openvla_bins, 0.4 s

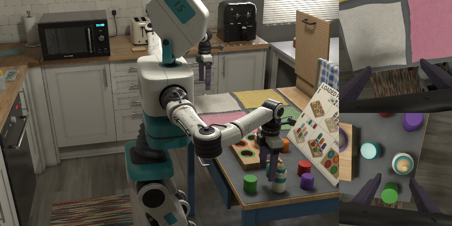R 366 220 1493, 3 90 43, 18 42 -89, 74. L 188 -159 2135, 3 91 42, 17 41 -90, 128. Base. Camera 1776, -3 -91 -42

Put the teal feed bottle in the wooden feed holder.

150 139 131 128 128 128 147 128 128 128 128 128 128 255 128 128 128
